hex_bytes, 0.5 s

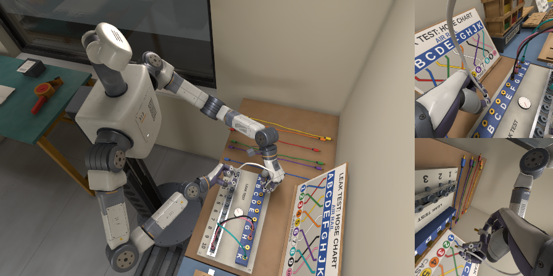R 44 1040 537, 96 27 -12, 12 0 99, 1, tips 18 35 106, 18 57 108, 7 45 63, -10 43 56, -22 42 51. L 156 1063 497, -30 93 -22, -60 0 80, 2, tips 15 -36 124, 16 -60 125, 7 -45 63, -10 -42 56, -22 -42 51. Base. Camera 1203, -7 81 58, 100 8 0

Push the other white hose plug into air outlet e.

800800800800800800FFF800800800800800800800800800800800800800800800800800800800800800FFF8128048098008008008008008007FB7F07FD8008008008008026DE
